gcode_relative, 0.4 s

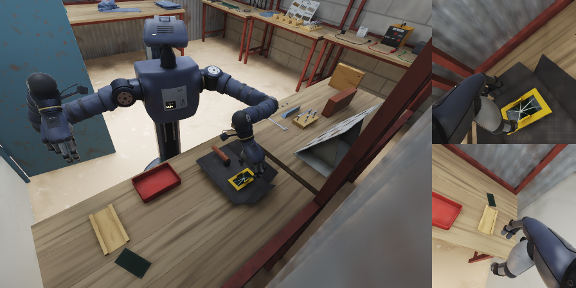R 357 -437 219, 0 0 -100, 100 0 0, 61, tips 15 9 124, 24 85 125, 6 84 125, -10 40 66, -22 39 60. L 578 161 80, 0 0 -100, -98 -22 0, 66, tips 15 -6 125, 21 -87 126, 4 -88 125, -12 -88 122, -27 -90 109. Base. Camera 1007 -265 771, -62 37 -69, 44 89 8

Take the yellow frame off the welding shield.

T1 G91 G1 X1.1 Y0.8 Z-1.0 A0.3 B0.0 C0.0 S60.6
T2 G91 G1 X0.1 Y-0.2 Z-2.8 A0.0 B0.0 C0.0 S66.8
